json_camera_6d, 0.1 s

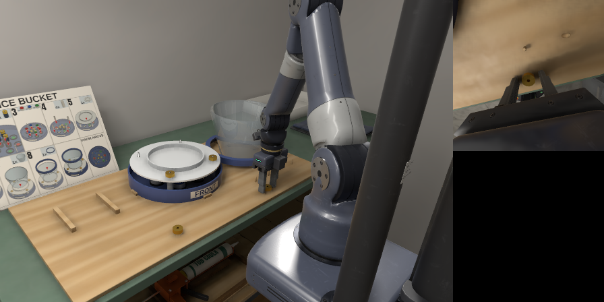R 128 109 1093, -5 91 42, 71 -27 65, 44. Base. Camera 583, 4 -90 -42
{"arm": {"position": [0.128, 0.109, 1.093], "rotation": [-0.700, -0.331, 0.634, 0.713, -0.265, 0.649], "gripper": 0.044}, "base": [0.000, 0.000, 0.000]}

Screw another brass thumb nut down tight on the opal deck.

{"arm": {"position": [0.128, 0.110, 1.093], "rotation": [-0.700, -0.330, 0.633, 0.713, -0.265, 0.649], "gripper": 0.004}, "base": [0.000, 0.000, 0.000]}
